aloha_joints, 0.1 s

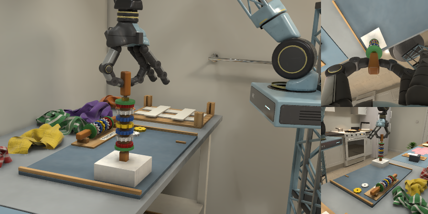R joints 25 35 65 109 -38 60 -165, 608 234 1068, 0 -1 -100, -76 -65 0, 19, tips 0 -24 158, 30 122 160, 0 18 160, -30 122 159. Torso joints 508. Camera 495 1294 1243, 1 -98 -22, -100 -2 4
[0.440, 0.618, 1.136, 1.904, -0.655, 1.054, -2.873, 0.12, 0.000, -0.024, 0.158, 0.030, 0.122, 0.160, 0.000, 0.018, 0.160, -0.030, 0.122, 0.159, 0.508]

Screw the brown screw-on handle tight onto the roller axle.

[0.408, 0.582, 1.079, 1.904, -0.605, 1.030, -2.610, 0.02, 0.000, -0.011, 0.151, 0.030, 0.114, 0.165, 0.000, -0.003, 0.147, -0.030, 0.114, 0.165, 0.509]
